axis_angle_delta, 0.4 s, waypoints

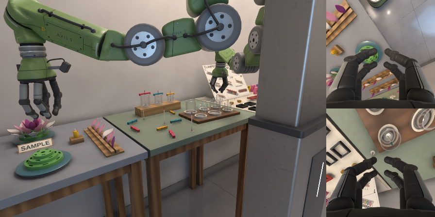R 530 -456 923, 15 -10 -98, 49 87 -1, 15, tips 18 -15 147, 18 16 146, -18 16 146, -18 -16 146. L 319 514 1007, 0 0 -100, -80 60 0, 16, tips 18 16 146, 18 -16 146, -18 -16 146, -18 16 146. Base. Camera -314 540 1149, 80 -54 -26, -56 -82 -4

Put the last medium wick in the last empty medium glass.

right position: 1.6 -4.9 -1.8; rotation: 0.53 0.76 -0.38 10.9; gripper: 1.6; thumb: 0.0 0.0 0.0; index: 0.0 0.0 0.0; middle: 0.0 0.0 0.0; ring: 0.0 0.0 0.0
left position: 0.1 -0.1 0.1; gripper: 1.6; index: 0.0 -0.1 0.0; middle: 0.0 -0.1 0.0; ring: 0.0 0.1 0.0
base: 0.0 0.0 0.0
